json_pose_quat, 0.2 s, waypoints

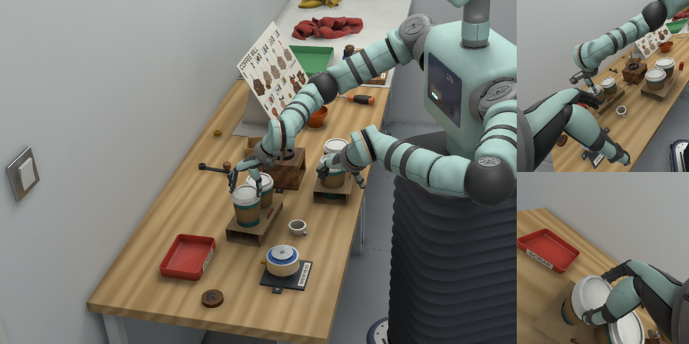R 593 -83 143, 7 10 -99, 81 -59 0, 65, tips 12 4 104, 18 81 107, 3 81 105. L 386 116 261, -25 -24 -94, -71 71 0, 81, tips 12 11 103, 18 -89 104, 3 -90 105. Base. Camera 826 1443 1182, -15 -83 -54, -97 21 -6
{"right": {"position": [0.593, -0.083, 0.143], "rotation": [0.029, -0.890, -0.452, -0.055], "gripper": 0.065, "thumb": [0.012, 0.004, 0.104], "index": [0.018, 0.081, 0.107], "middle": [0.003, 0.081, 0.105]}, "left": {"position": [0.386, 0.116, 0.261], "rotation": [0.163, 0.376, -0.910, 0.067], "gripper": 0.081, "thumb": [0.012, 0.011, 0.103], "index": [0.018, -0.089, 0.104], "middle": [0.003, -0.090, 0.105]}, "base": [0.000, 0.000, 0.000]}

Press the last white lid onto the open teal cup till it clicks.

{"right": {"position": [0.592, -0.083, 0.134], "gripper": 0.050, "thumb": [0.013, 0.019, 0.104], "index": [0.017, 0.076, 0.108], "middle": [0.003, 0.073, 0.105]}, "left": {"thumb": [0.013, 0.011, 0.103], "index": [0.017, -0.090, 0.104]}}
